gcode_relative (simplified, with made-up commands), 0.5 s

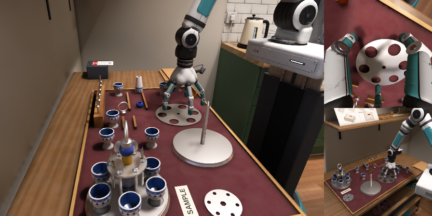R 485 -87 50, -1 0 -100, 71 71 -1, 152, tips 0 -84 147, 80 -26 146, 50 68 146, -49 68 146, -80 -26 146. Base. Camera 937 601 431, -42 -79 -45, -89 45 4

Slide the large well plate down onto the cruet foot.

G91 G1 X1.0 Y-0.6 Z-12.5 A0.0 B0.0 C0.0 S152.0
